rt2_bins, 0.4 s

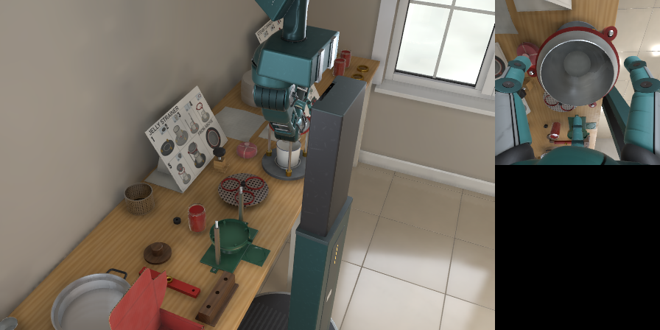R 218 -482 1073, 0 0 -100, -88 47 0, 148, tips 0 -86 152, 74 43 152, -75 43 152. Base. Camera -437 1145 2144, 37 -70 -61, -88 -47 0

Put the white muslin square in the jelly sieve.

0 128 128 138 128 128 128 0 128 128 128 128 128 128 128 128 128 128 128 128
